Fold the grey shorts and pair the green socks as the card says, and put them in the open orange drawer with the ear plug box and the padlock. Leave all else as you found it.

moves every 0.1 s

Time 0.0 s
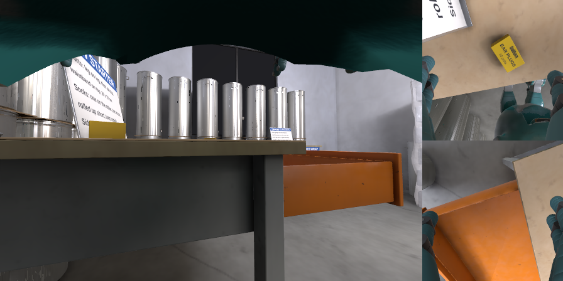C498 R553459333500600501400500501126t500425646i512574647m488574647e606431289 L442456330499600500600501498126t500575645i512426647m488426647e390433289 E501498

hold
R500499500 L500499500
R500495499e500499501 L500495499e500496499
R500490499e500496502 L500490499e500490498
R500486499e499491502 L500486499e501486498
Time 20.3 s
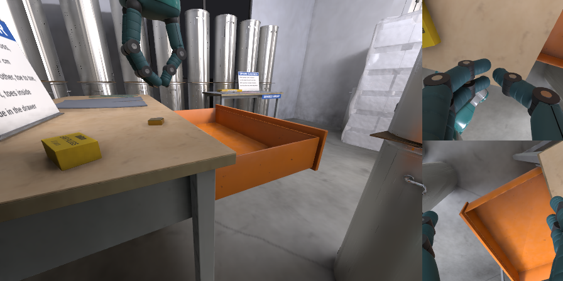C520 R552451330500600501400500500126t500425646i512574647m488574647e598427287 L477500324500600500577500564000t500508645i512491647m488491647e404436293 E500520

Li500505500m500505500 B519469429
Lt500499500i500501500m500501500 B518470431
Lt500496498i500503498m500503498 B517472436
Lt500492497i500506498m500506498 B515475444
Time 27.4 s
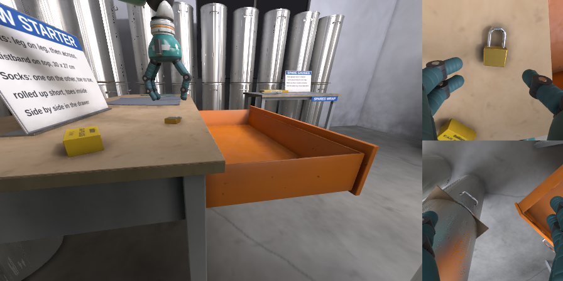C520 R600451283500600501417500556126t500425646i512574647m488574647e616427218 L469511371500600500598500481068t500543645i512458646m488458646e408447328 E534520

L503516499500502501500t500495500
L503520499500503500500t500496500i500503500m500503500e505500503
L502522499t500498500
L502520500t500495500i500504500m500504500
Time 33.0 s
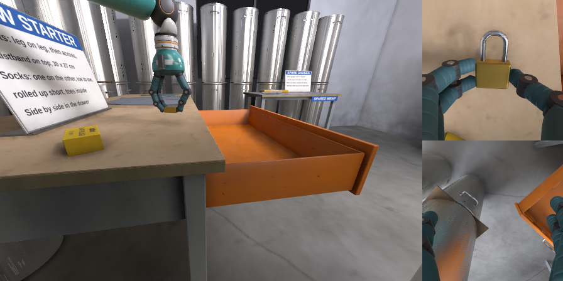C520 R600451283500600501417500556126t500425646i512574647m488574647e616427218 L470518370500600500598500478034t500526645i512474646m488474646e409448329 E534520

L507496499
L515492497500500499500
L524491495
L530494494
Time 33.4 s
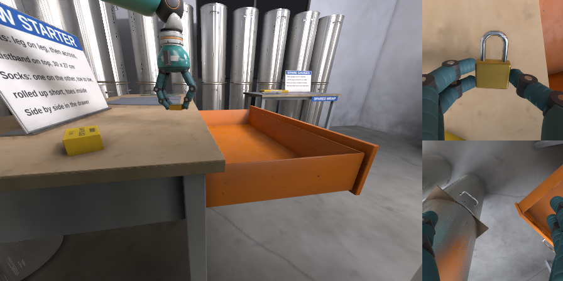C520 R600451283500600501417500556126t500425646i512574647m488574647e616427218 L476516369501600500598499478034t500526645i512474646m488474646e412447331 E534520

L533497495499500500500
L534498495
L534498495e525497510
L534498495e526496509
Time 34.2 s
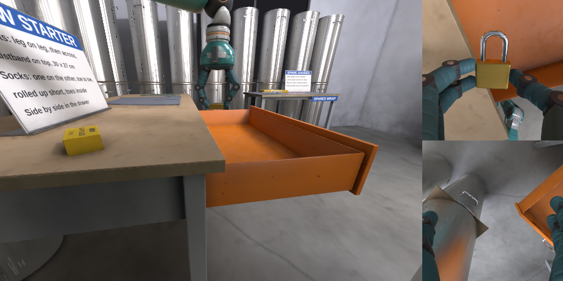C520 R600451283500600501417500556126t500425646i512574647m488574647e616427218 L506515364500600499598500478034t500526645i512474646m488474646e436447340 E534520

L534501495
L534501495
L534500495
L534500495
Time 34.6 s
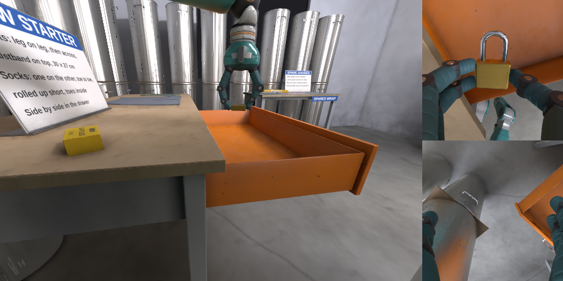C520 R600451283500600501417500556126t500425646i512574647m488574647e616427218 L521516362500600499598500478034t500526645i512474646m488474646e449449342 E534520

L534501495e531499499
L534501495
L533500496
L533501495
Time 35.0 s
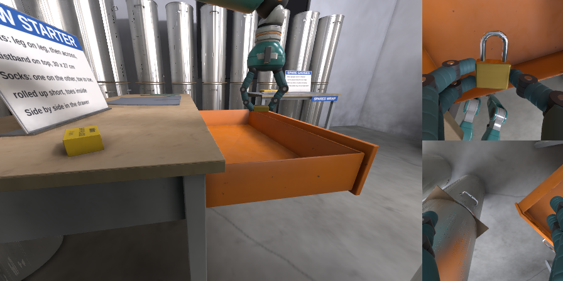C520 R600451283500600501417500556126t500425646i512574647m488574647e616427218 L535516360500600500598500478034t500526645i512474646m488474646e464449341 E534520

L532504495
L528506496
L524509497
L522512497
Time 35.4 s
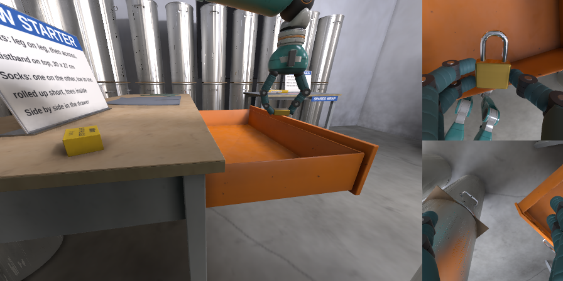C520 R600451283500600501417500556126t500425646i512574647m488574647e616427218 L548519359500600500598500478034t500526645i512474646m488474646e476452339 E534520

L519516497
L515519498
L512523499
L508525499
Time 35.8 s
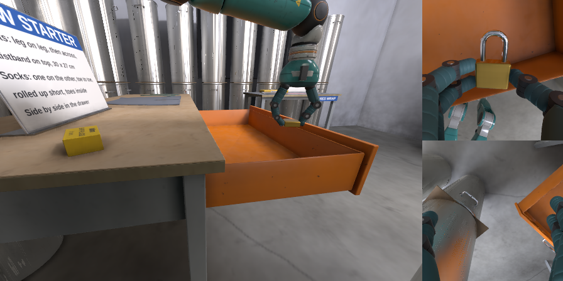C520 R600451283500600501417500556126t500425646i512574647m488574647e616427218 L555527358500600500598500478034t500526645i512474646m488474646e484458337 E534520

L505529499
L503531499
L501533500
L500533500
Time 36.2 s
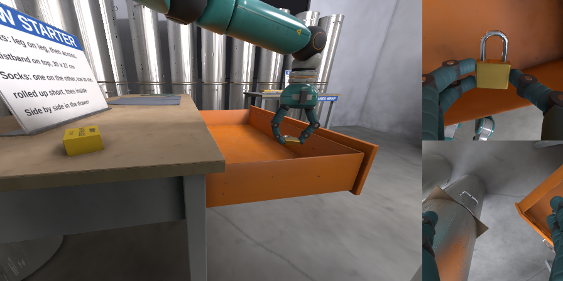C520 R600451283500600501417500556126t500425646i512574647m488574647e616427218 L557541357500600500598500478034t500526645i512474646m488474646e487466336 E534520

L500534500
L500533500
L500526500
L500518500
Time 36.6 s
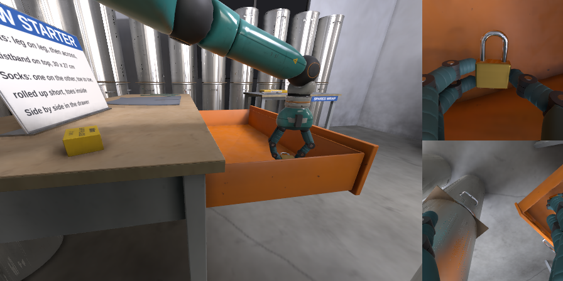C520 R600451283500600501417500556126t500425646i512574647m488574647e616427218 L557555357500600500597500478034t500526645i512474646m488474646e489474335 E534520

L500508500
hold
L500499500
hold
L500500500
L500501500
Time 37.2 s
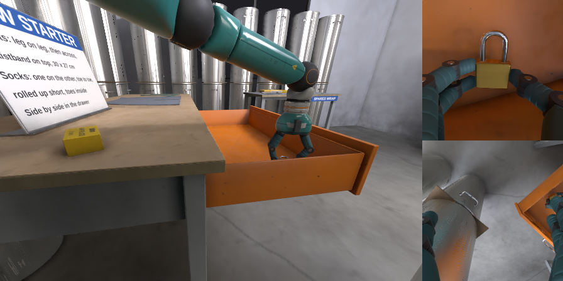C520 R600451283500600501417500556126t500425646i512574647m488574647e616427218 L557557357501600500597499478034t500526645i512474646m488474646e489475334 E534520

L500503500
L500504500
L499504500
L499503500
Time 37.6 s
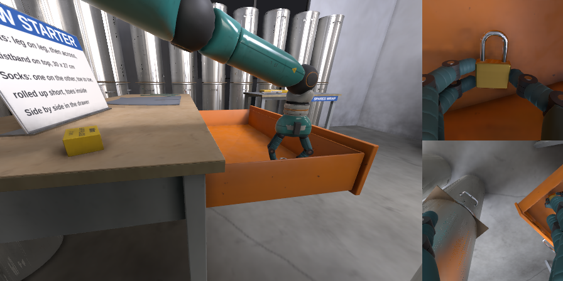C520 R600451283500600501417500556126t500425646i512574647m488574647e616427218 L557559357501600500597499478034t500526645i512474646m488474646e490476334 E534520

L500503500
L500504500
L500504500
L500504500
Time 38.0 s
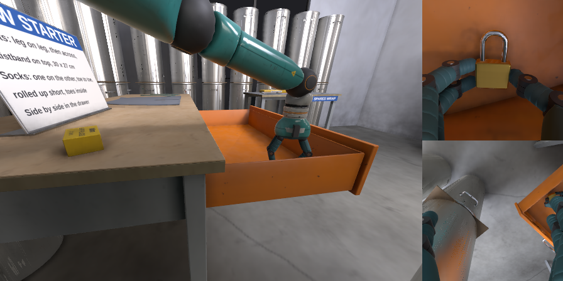C520 R600451283500600501417500556126t500425646i512574647m488574647e616427218 L557560357501600500597499478034t500526645i512474646m488474646e490477334 E534520

L500504500
L500504500
L500504499
L500504499
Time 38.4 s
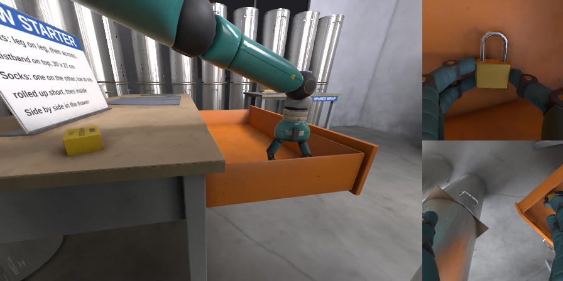C520 R600451283500600501417500556126t500425646i512574647m488574647e616427218 L557562357501600500597499478034t500526645i512474646m488474646e490479333 E534520

L500504500
L500503500
L500503500
L500504500
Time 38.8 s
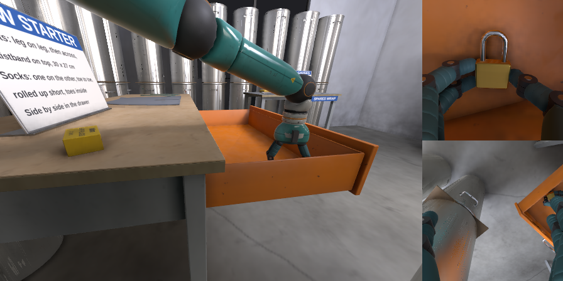C520 R600451283500600501417500556126t500425646i512574647m488574647e616427218 L557564357501600500597499478034t500526645i512474646m488474646e491480333 E534520

L500504500
L500503500
L499503500
L499504500
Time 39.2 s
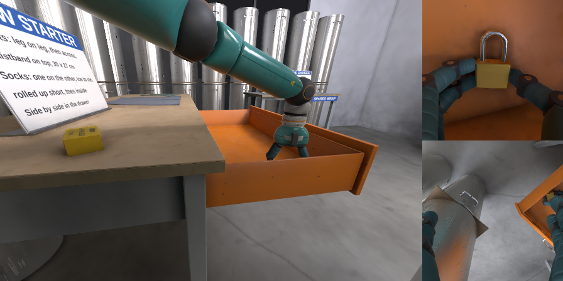C520 R600451283500600501417500556126t500425646i512574647m488574647e616427218 L557566357501600500597499478034t500526645i512474646m488474646e491481333 E534520

L500504500
L500504500
L500504500
L500504500500500501500
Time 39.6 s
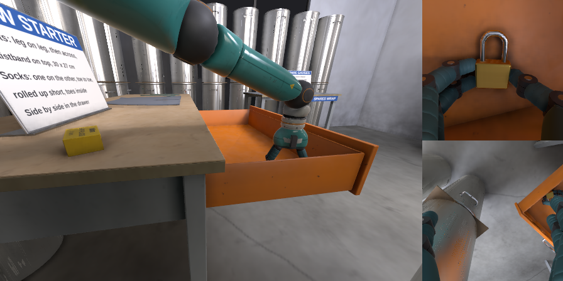C520 R600451283500600501417500556126t500425646i512574647m488574647e616427218 L557567357501600500597499478034t500526645i512475646m488475646e491482332 E534520

L500499500500500500500
hold
hold
hold
hold
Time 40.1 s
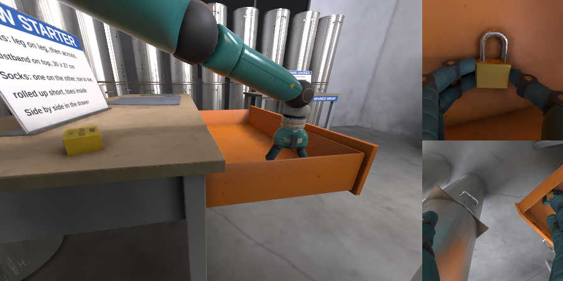C520 R600451283500600501417500556126t500425646i512574647m488574647e616427218 L557567357501600500597499478034t500526645i512475646m488475646e491482332 E534520

L500500500
Lt500489497i500509498m500509498
L500500500500500501500t500497500i500502500m500502500
Lt500501500i500499500m500499500
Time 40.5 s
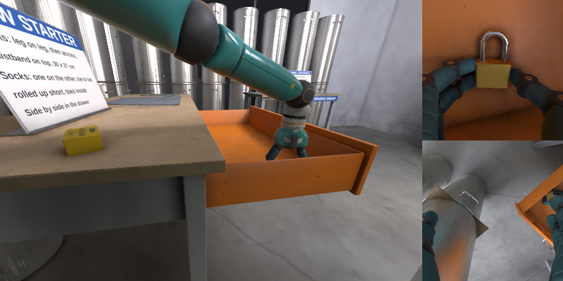C520 R600451283500600501417500556126t500425646i512574647m488574647e616427218 L557567357500600500598500478036t500527646i512474646m488474647e492482332 E534520

Lt500502500i500498500m500498500
Lt500503500i500497500m500497500
Lt500505500i500495500m500495500
Lt500511500i500489500m500489500
hold
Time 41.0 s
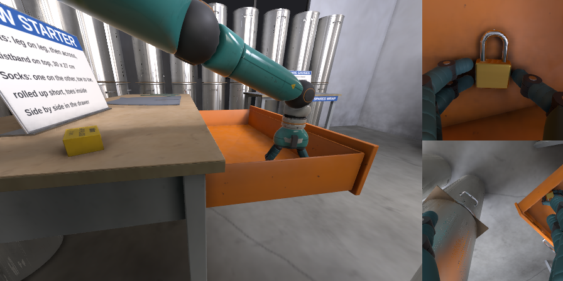C520 R600451283500600501417500556126t500425646i512574647m488574647e616427218 L557567357500600500597500478048t500534646i512468646m488468647e492482332 E534520

hold
hold
hold
hold
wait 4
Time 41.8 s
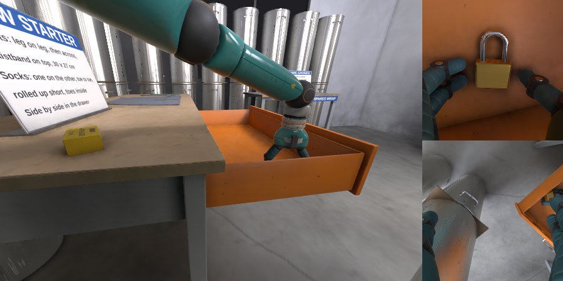C520 R600451283500600501417500556126t500425646i512574647m488574647e616427218 L557567357500600500597500478061t500540645i512462646m488461647e492482332 E534520

L500490500t500506500i500494500m500494500
L500479500t500509500i500490500m500491500
L500469500m500492500
L500463500i500495500m500495500
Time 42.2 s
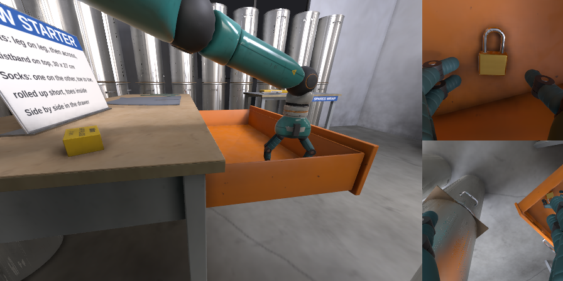C520 R600451283500600501417500556126t500425646i512574647m488574647e616427218 L557557357500600500597500478077t500548646i512453646m488454647e490477334 E534520

L500458500
L500459500
L497460499
L494462496500499499500
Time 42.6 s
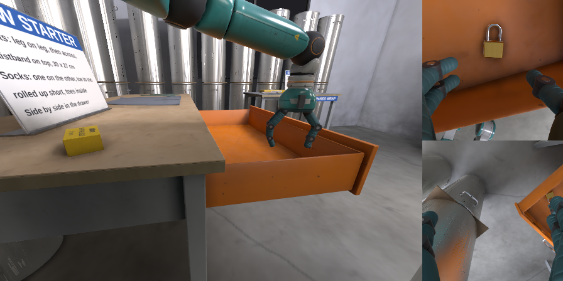C520 R600451283500600501417500556126t500425646i512574647m488574647e616427218 L556539357500600500598500478079t500549646i512452647m488452647e486466336 E534520

L490465494500497499500
L486468492499495500500
L482471490499492501500
L478473488500490500500
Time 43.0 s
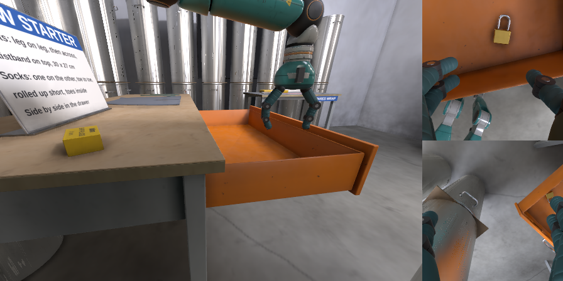C520 R600451283500600501417500556126t500425646i512574647m488574647e616427218 L549526353500600500599500488079t500549646i512452647m488452647e477457339 E534520

L474476486500488500500
L471478484499488500500e470478503
L469480483499488501500e469479501
L469479483499488501500e468485501
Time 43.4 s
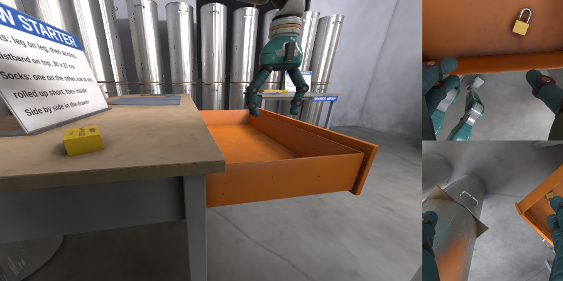C520 R600451283500600501417500556126t500425646i512574647m488574647e616427218 L536516346500600500600500506079t500549646i512452647m488452647e463447341 E534520

L469480483499488501500e468488500
L471479485500488500500e470484497
L476485487500491500500e476490497
L484489491499494500500
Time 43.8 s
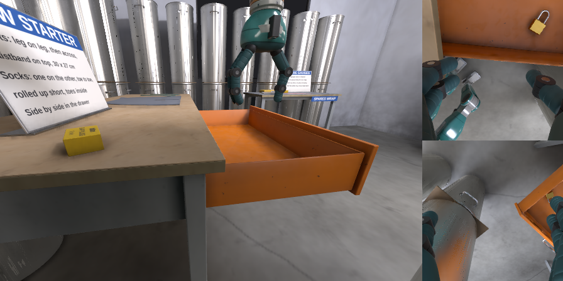C520 R600451283500600501417500556126t500425646i512574647m488574647e616427218 L524508340501600501598499521079t500549646i512452647m488452647e450442340 E534520

L492495496
L498498499
L501500500500500501500
L501500500
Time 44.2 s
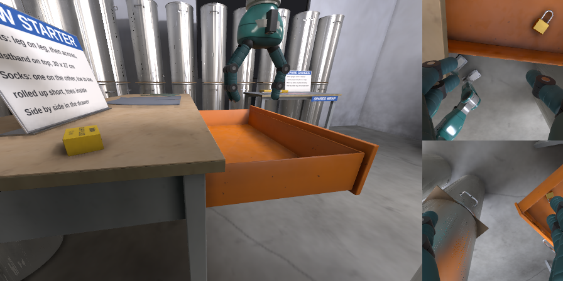C520 R600451283500600501417500556126t500425646i512574647m488574647e616427218 L523507339500600500597500523079t500549646i512452647m488452647e448442340 E534520

hold
B500500501
B500500510
B500500526
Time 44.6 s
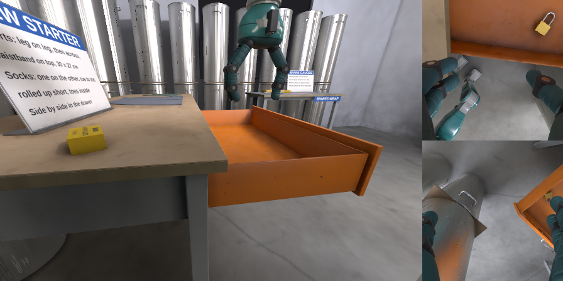C520 R600451283500600501417500556126t500425646i512574647m488574647e616427217 L523507339500600500597500523079t500549646i512452647m488452647e450442340 E534520

B500500544
B500500556
B500500561
B500500558
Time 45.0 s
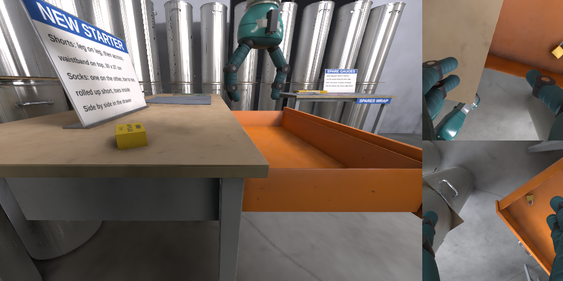C520 R600451283500600501417500556126t500425646i512574647m488574647e616427215 L523507339500600500597500523079t500549646i512452647m488452647e452442341 E534520

B500500551
B500500536
B500500518
hold
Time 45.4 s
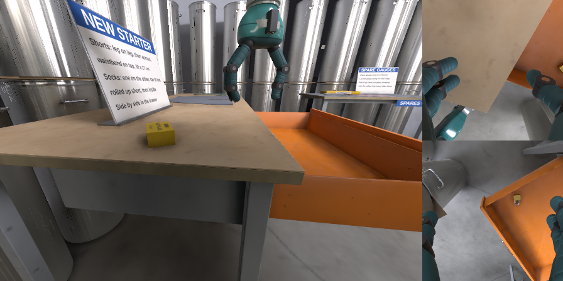C520 R600451283500600500417500556126t500425646i512574647m488574647e616427218 L523507339500600500597500523079t500549646i512452647m488452647e449442340 E534520

hold
hold
hold
L491500499
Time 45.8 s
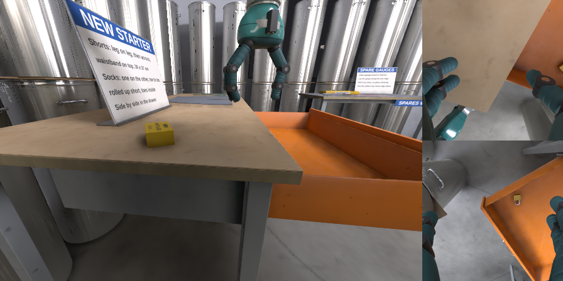C520 R600451283500600501417500556126t500425646i512574647m488574647e616427218 L523507339500600500597500523079t500549646i512452647m488452647e449442340 E534520

L481501497500499500500
L472502496500498500500
L466502495500498500500
L463502494
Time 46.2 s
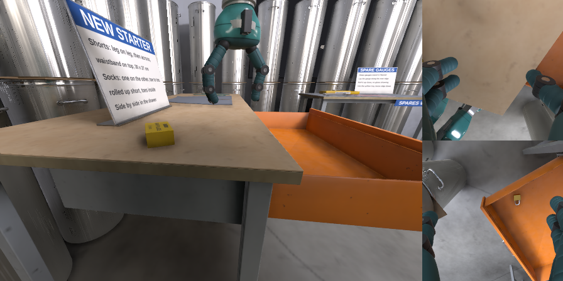C520 R600451283500600501417500556126t500425646i512574647m488574647e616427218 L510508337500600500597500525079t500549646i512452647m488452647e437442338 E534520

L462502494500498500500
L462502494
L462501495500498501500
L462501495500498501500
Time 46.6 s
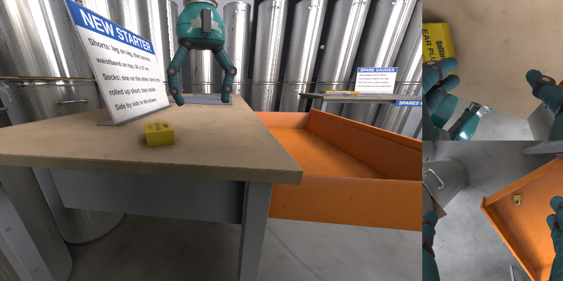C520 R600451283500600501417500556126t500425646i512574647m488574647e616427218 L493509334500600500596500528079t500549646i512452647m488452647e420443333 E534520

L462502494500498500500
L463502494500498500500
L464502495
L471502496499499501500
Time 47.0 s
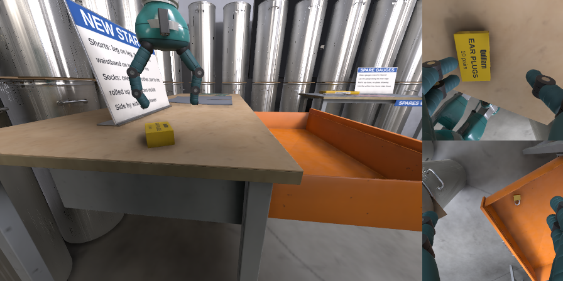C520 R600451283500600501417500556126t500425646i512574647m488574647e616427218 L477510332501600500595499530079t500549646i512452647m488452647e404445324 E534520

L480501497
L490500498500499500500
hold
hold
hold
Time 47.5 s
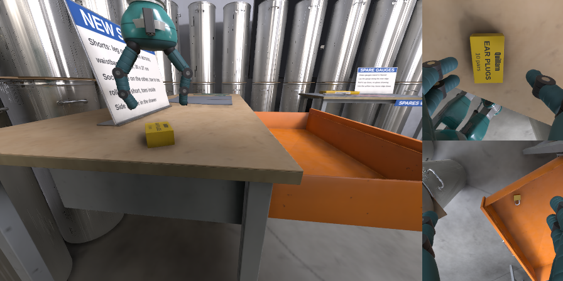C520 R600451283500600501417500556126t500425646i512574647m488574647e616427218 L473510331500600500595499531079t500549646i512452647m488452647e399445320 E534520

hold
L500506499500499500500t500496500i500504500m500504500
L499512498500498501500t500494500m500503500
L498518497500496501500t500497500i500503500m500503500
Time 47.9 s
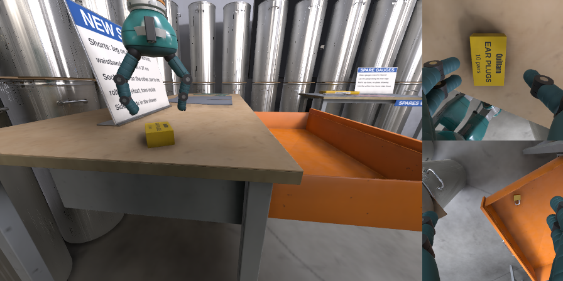C520 R600451283500600501417500556126t500425646i512574647m488574647e616427218 L473513330500600500594500534072t500545646i512455646m488455647e400446321 E534520

L497522497500496500500t500496500i500504500m500504500
L498524498500497500500t500501500i500501500m500501500
L499523499
L500518500
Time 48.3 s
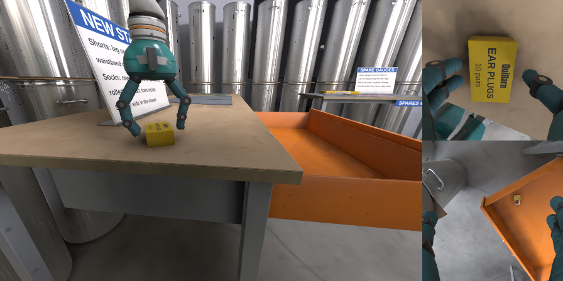C520 R600451283500600501417500556126t500425646i512574647m488574647e616427218 L472523329499600500593501537071t500545646i512457646m488456647e400447322 E534520

L500512500
L500506500
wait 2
L500500500t500496500i500504500m500504500
Lt500495500i500505500m500505500
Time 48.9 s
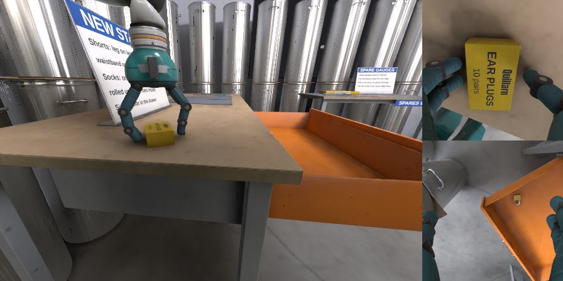C520 R600451283500600501417500556126t500425646i512574647m488574647e616427218 L472525330500600500593500537070t500544646i512457647m488457647e401448323 E534520

Lt500495500i500505500m500505500
Lt500495500i500505500m500505500
Lt500495500i500505500m500505500
Lt500495500i500505500m500505500
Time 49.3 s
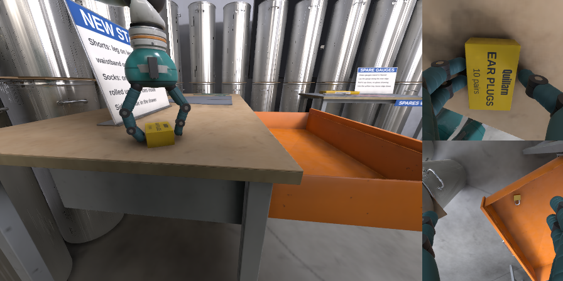C520 R600451283500600501417500556126t500425646i512574647m488574647e616427218 L472525330500600500593500537058t500538646i512463647m488463647e401448322 E534520

Lt500495500i500505500m500505500
Lt500495500i500505500m500505500
Lt500495500i500505500m500505500
Lt500495500i500505500m500505500
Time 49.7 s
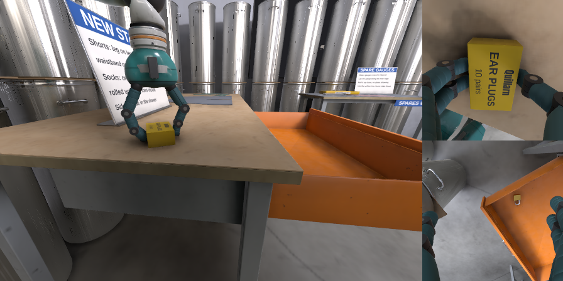C520 R600451283500600501417500556126t500425646i512574647m488574647e616427218 L472525330500600500593500537047t500533646i512469647m488469647e401448322 E534520

Lt500498500i500501500m500501500
Lt500494498i500504499m500504499
Lt500489497i500507498m500507498
Lt500488497i500509498m500509498
Li500509498m500509498
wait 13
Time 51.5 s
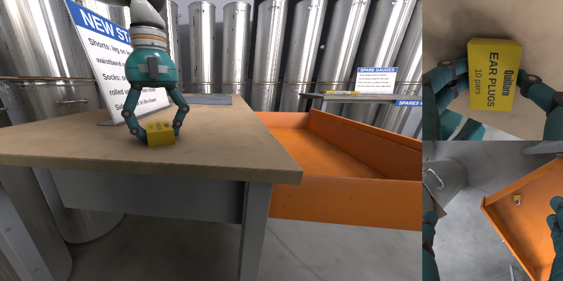C520 R600451283500600501417500556126t500425646i512574647m488574647e616427218 L472525330500600500593500537045t500531645i512469646m488469646e401448323 E534520

L500498500
L500495500
L500493500
L500491500
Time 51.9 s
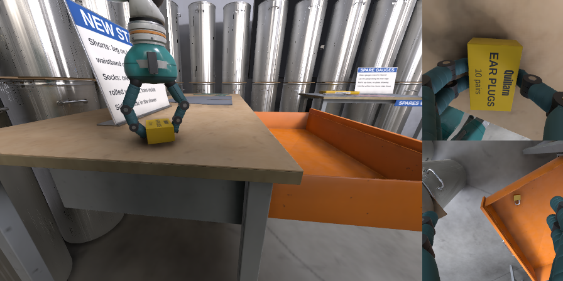C520 R600451283500600501417500556126t500425646i512574647m488574647e616427218 L472523329500600500593500537045t500531645i512469646m488469646e400447322 E534520

L500490500
L500490500
L500491499
L500491500
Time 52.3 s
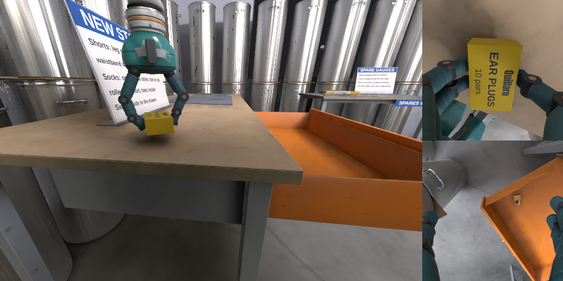C520 R600451283500600501417500556126t500425646i512574647m488574647e616427218 L472519329500600500593500537045t500531645i512469646m488469646e400447321 E534520

L500493500
L500495500
hold
L500499500
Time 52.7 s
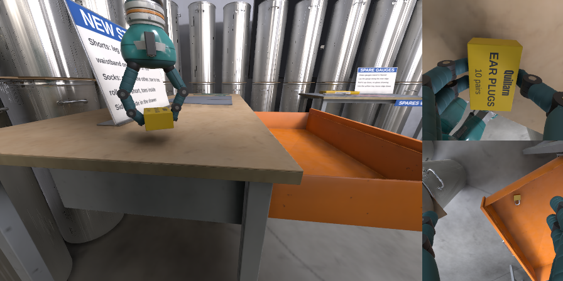C520 R600451283500600501417500556126t500425646i512574647m488574647e616427218 L472517329500600500593500537045t500531645i512469646m488469646e399446321 E534520

hold
hold
L507500500500502499500
L516500501500503499500
L523500501499503500500e524497517
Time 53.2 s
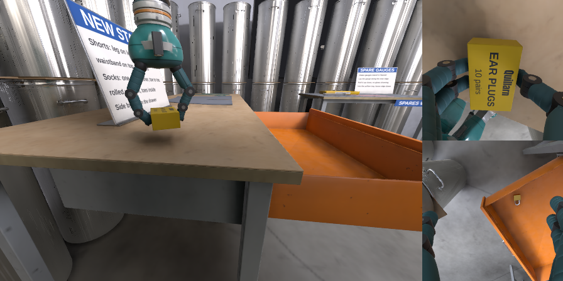C520 R600451283500600501417500556126t500425646i512574647m488574647e616427218 L477517330500600500594500534045t500531645i512469646m488469646e402446323 E534520

L528500501500504500500e528496519
L530500501500505500500e530497519
L530500501500505500500e530496517
L530500502500504500500
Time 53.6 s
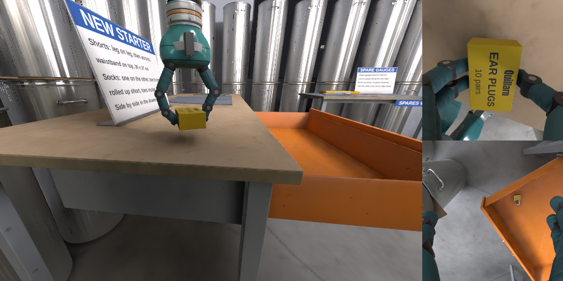C520 R600451283500600501417500556126t500425646i512574647m488574647e616427218 L490517330500600500596500528045t500531645i512469646m488469646e415445331 E534520

L531499502500504499500
L530500501500505499500
L530500501500505500500
L531500501500504500500
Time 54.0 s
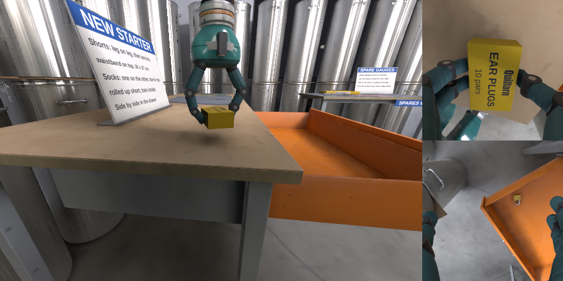C520 R600451283500600501417500556126t500425646i512574647m488574647e616427218 L503517331500600500598500521045t500531645i512469646m488469646e429444337 E534520

L530500501500504499500
L529500501500505499500
L529499501500505500500
L530499501500505500500
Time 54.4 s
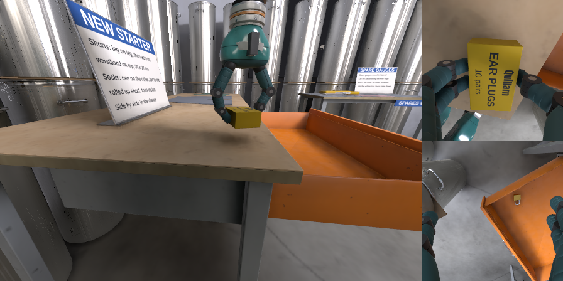C520 R600451283500600501417500556126t500425646i512574647m488574647e616427218 L516517331500600499599500514045t500531645i512469646m488469646e442445340 E534520

L531500501501505499500
L530500502501504499500e529499501
L529500502500504500500e528499500
L530500501500505500500e530501499
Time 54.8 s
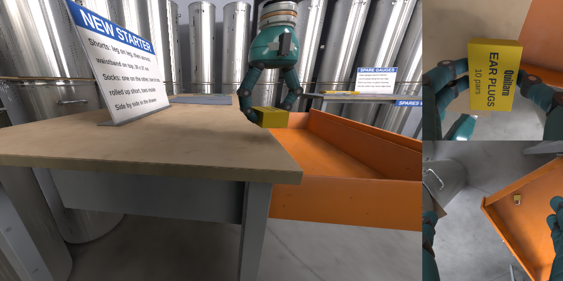C520 R600451283500600501417500556126t500425646i512574647m488574647e616427218 L529517332500600500600500507045t500531645i512469646m488469646e455445341 E534520

L530500501500505500500
L530499501500504499500
L529500501500504499500
L529500501500505500500
